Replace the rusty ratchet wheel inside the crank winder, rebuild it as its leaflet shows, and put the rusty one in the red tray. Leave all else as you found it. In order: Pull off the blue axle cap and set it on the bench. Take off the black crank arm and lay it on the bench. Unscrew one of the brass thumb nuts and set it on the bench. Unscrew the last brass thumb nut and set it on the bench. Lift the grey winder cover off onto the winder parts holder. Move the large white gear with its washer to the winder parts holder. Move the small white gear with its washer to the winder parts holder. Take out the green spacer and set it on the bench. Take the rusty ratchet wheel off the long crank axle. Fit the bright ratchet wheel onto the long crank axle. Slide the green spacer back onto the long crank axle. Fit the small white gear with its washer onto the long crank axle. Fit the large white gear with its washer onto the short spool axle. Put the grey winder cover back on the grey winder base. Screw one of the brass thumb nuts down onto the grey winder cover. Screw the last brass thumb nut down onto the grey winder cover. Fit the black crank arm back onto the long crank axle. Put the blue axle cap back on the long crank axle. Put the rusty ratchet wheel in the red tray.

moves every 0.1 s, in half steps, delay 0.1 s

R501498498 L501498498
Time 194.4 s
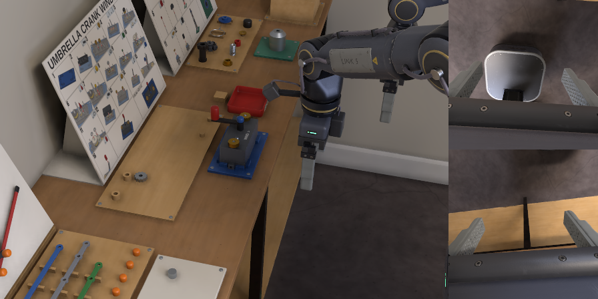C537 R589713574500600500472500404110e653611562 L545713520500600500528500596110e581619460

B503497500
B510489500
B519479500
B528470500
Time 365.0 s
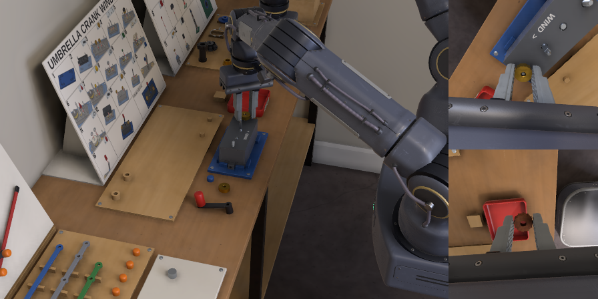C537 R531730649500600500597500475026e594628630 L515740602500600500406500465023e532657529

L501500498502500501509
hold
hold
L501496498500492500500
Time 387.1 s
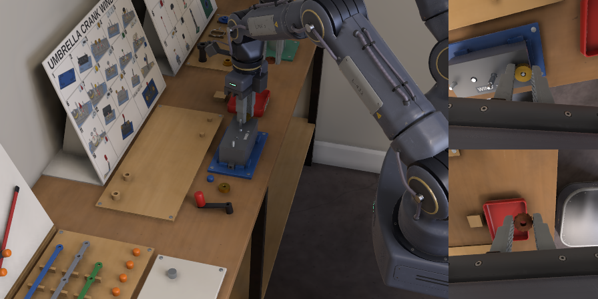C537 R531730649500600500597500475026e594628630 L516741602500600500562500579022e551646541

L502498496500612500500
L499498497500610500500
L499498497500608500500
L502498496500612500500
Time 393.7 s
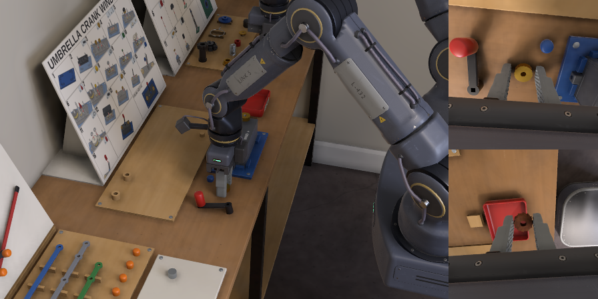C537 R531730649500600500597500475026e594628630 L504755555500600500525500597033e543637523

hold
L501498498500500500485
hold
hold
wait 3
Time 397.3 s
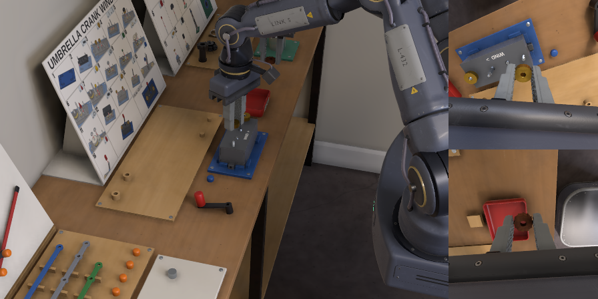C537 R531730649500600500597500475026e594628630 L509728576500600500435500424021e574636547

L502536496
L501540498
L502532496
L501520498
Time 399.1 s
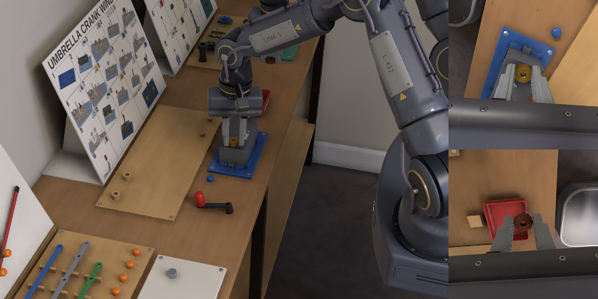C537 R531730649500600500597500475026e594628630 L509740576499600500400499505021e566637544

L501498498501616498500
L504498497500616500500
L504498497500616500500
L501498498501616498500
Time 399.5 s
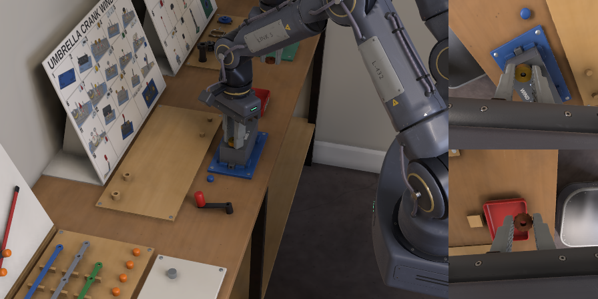C537 R531730649500600500597500475026e594628630 L509740576499600500441500580021e559634537

L501498498499616497500
L502498496500618500500
L502498496500618500500
L502498496500616500500
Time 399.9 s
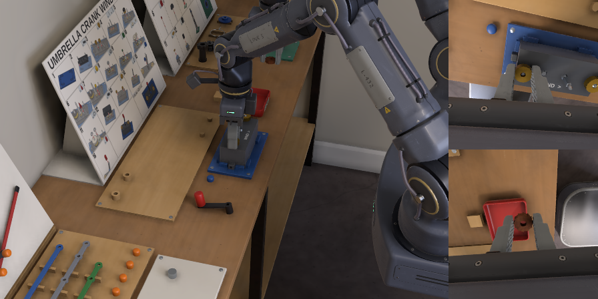C537 R531730649500600500597500475026e594628630 L509740576500600500525500597021e552634530

L502498496500616500500
L502498496500616500500
L502498496500618500500
L502498496500616500500
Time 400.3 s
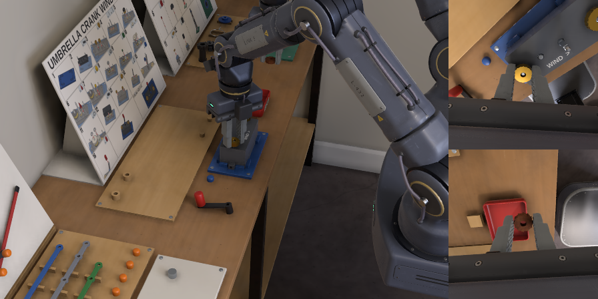C537 R531730649500600500597500475026e594627630 L509740576500600500591500542021e545635524

L502498496500616500500
L500498496500616500500
L500498496500614500500
L500498496500616500500
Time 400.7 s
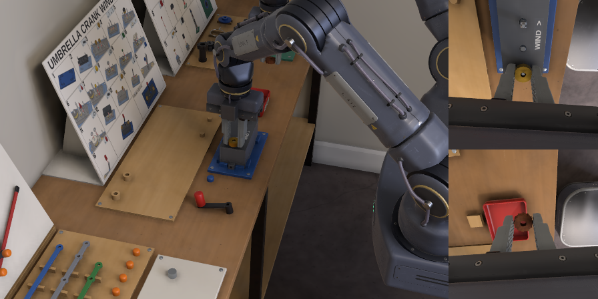C537 R531730649500600500597500475026e594627630 L509740576500600500590500457021e539637518

L499498497500616500500
L499498497500616500500
L499498497500618500500
L502498496500618500500
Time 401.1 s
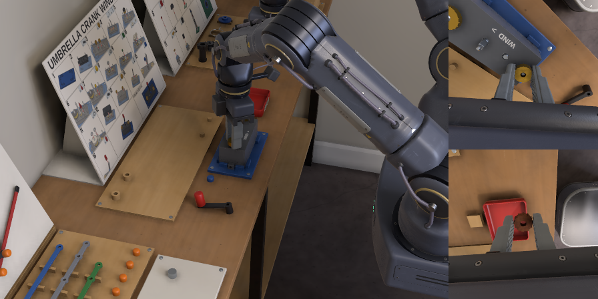C537 R531730649500600500597500475026e594627630 L509740576501600500524499403021e533641513

L502498496502616501500
L502498496502616501500
L501498498500618500500
L501498498501610498500
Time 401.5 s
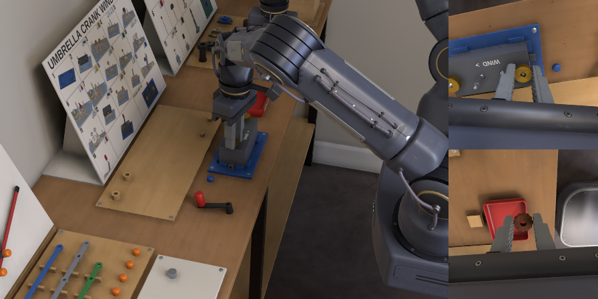C537 R531730649500600500597500475026e594627630 L509740576500600500441500419021e528646509

L501498498501570498500
hold
hold
L501498498500500500500
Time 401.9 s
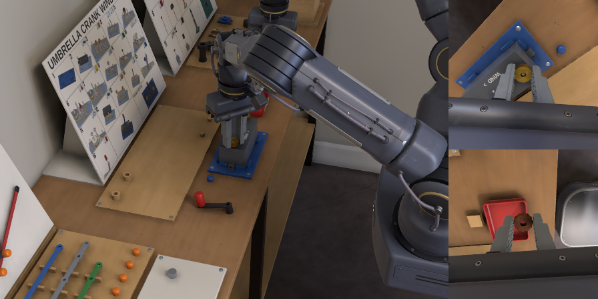C537 R531730649500600500597500475026e594627630 L509740576500600500413500451021e526649507

hold
L501498498502500501511
hold
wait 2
L501498498500500500500
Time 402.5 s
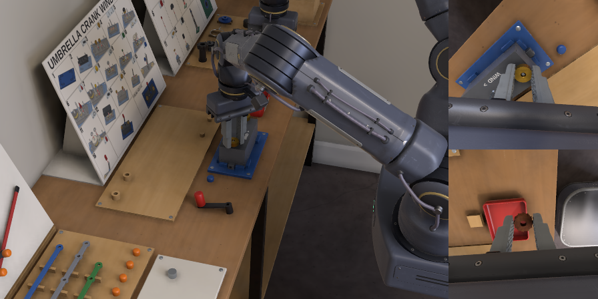C537 R531730649500600500597500475026e594628630 L509740576500600500413500451021e526648506

hold
L503500499500492500500
L503500499500452500500
L501498498500408500500
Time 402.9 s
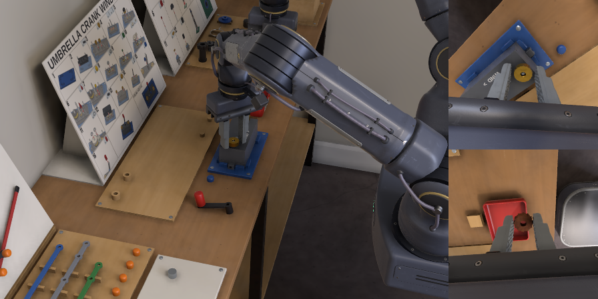C537 R531730649500600500597500475026e594628630 L509740576500600500414500449032e526648507

L501496498500386500500
L502498496500382500500
L502498496499384502500
L501498498499384502500
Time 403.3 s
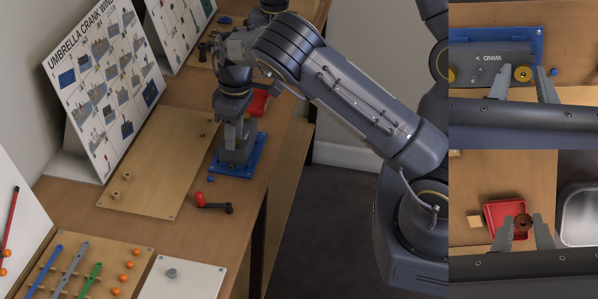C537 R531730649500600500597500475026e594627630 L509740576500600500475500403032e530644510

L503498499500384500500
L501498498500384500500
L501498498500384500500
L501498498500384500500
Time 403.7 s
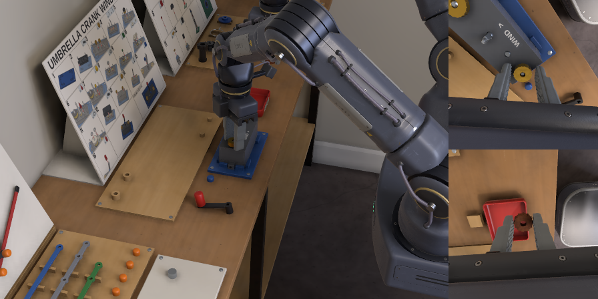C537 R531730649500600500597500475026e594628630 L509740576500600499559499419032e535640515

L502498496500384500500
L501498498500382500500
L501500498500382500500e532488530
L503500499500382500500
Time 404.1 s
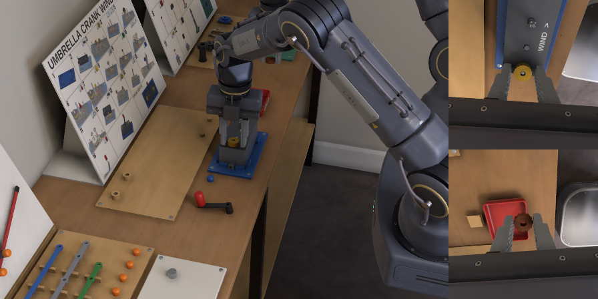C537 R531730649500600500597500475026e594628630 L509740576500600500600500494032e540637519

L503498499500382500500
L502498496500384500500
L502498496500384500500
L501498498500386500500
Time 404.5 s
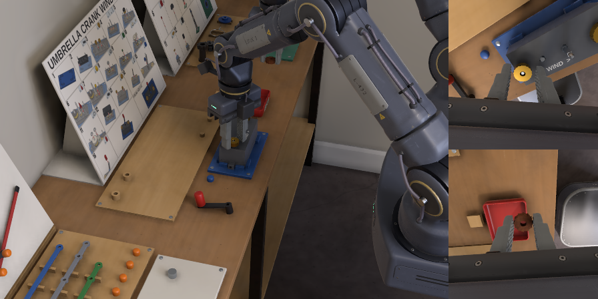C537 R531730649500600500597500475026e594628630 L509740576500600500567500574032e547634526

L501498498500384500500
L501498498500384500500
L501500498500382500500
L501500498499384502500
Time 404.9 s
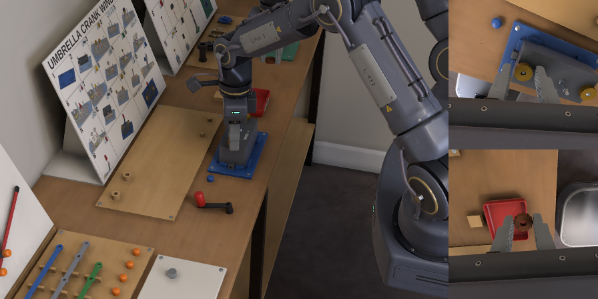C537 R531730649500600500597500475026e594628630 L509740576500600500486500599032e554634532

L501498498499384502500
L502498496500384500500
L502498496502382501500
L501500498500386500500
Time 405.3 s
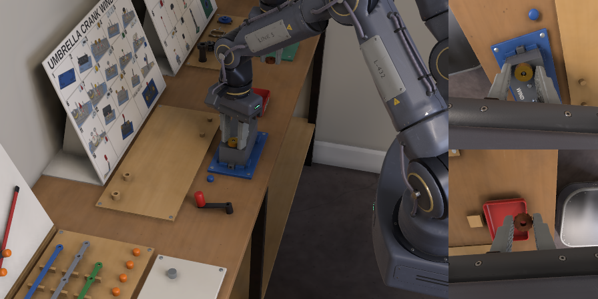C537 R531730649500600500597500475026e594628630 L509740576500600500414500551032e561635539

L501500498500384500500
L501498498500382500500
L502498496500382500500
L501498498499390502500
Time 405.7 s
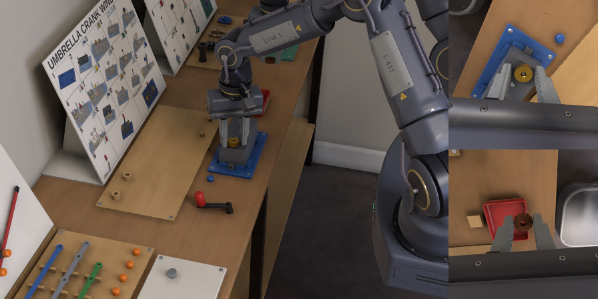C537 R531730649500600500597500475026e594628630 L509740576500600500406500467032e567638545

L501498498499432502500
L501498498500476500500
hold
hold
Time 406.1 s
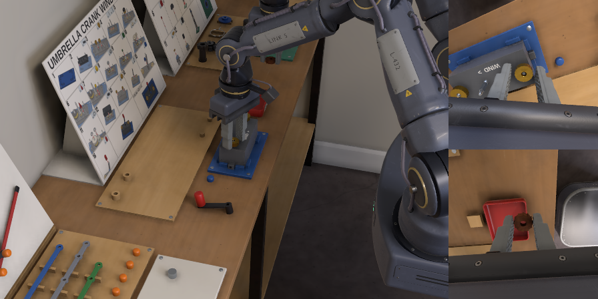C537 R531730649500600500597500475026e594628630 L509740576500600499435500424032e571641549

L501500498500500500485
hold
hold
L502498496
hold
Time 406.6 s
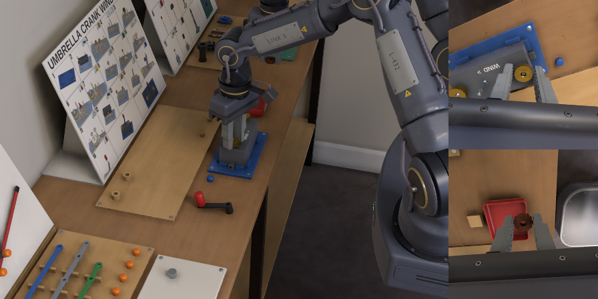C537 R531730649500600500597500475026e594628630 L509740576500600499435500424023e571641549

hold
L501498498502508501500
L501498498502550501492e492496494
L501498498500594500500
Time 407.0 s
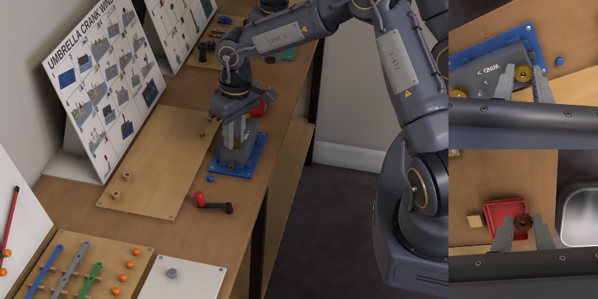C537 R531730649500600500597500475026e594628630 L509740576500600500430500428023e571641549

L501498498500614500500
L501498498500618500500
L502498496500616500500
L502498496500618500500
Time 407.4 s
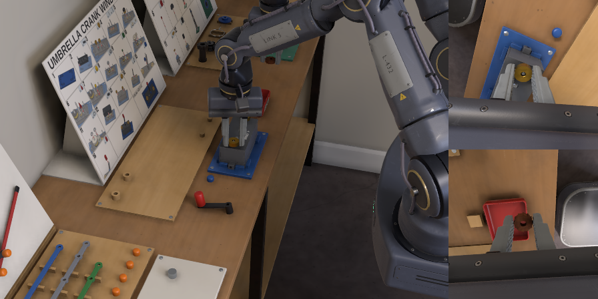C537 R531730649500600500597500475026e594628630 L509740576500600500400500505023e566637544

L501498498500616500500
L501498498501618498500
L501498498501616498500
L501498498500618500500
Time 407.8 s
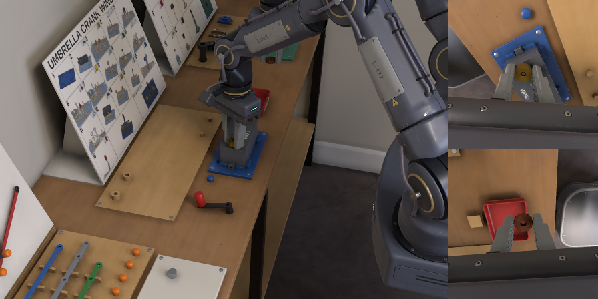C537 R531730649500600500597500475026e594628630 L509740576500600500441500581023e559635537

L501498498500616500500
L501498498500616500500
L502498496500616500500
L502498496500618500500
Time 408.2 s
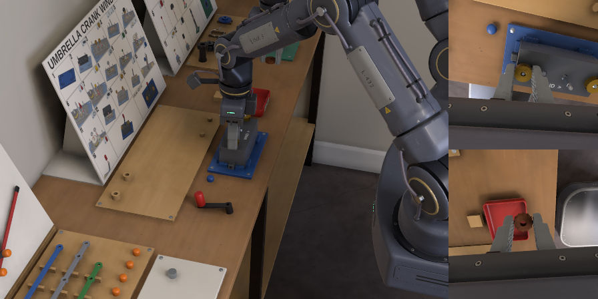C537 R531730649500600500597500475026e594628630 L509740576500600500525500597023e552634530

L502498496500616500500
L502498496500616500500
L502498496500616500500
L502498496498616499500
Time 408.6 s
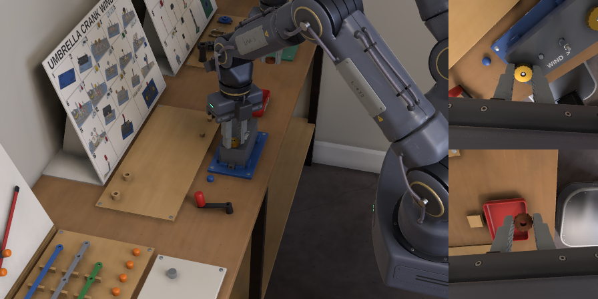C537 R531730649500600500597500475026e594628630 L509740576500600501591500542023e545635523

L502498496498616499500
L502498496500616500500
L502498496500618500500
L501498498500618500500
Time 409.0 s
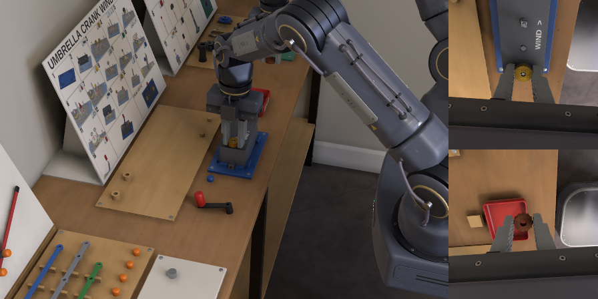C537 R531730649500600500597500475026e594628630 L509740576500600500590500457023e539638518

L501498498500616500500
L501498498500616500500
L502498496500616500500
L502498496500618500500
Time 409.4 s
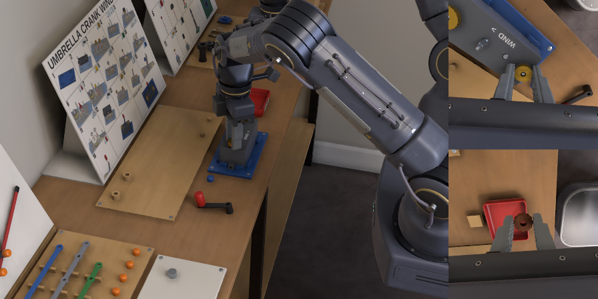C537 R531730649500600500597500475026e594628630 L509740576500600500524500403023e533641513

L502498496500618500500
L501498498500616500500
L501498498500616500500
L501498498500608500500
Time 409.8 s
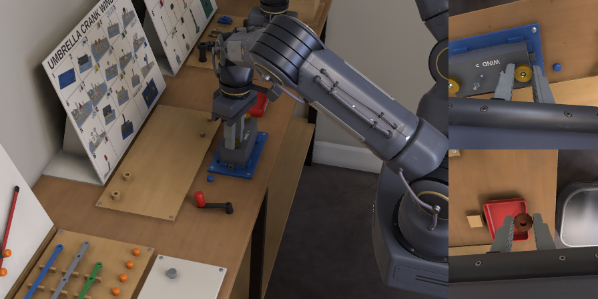C537 R531730649500600500597500475026e594628630 L509740576500600500441500420023e528646509

L502498496500570500500
hold
hold
L501498498
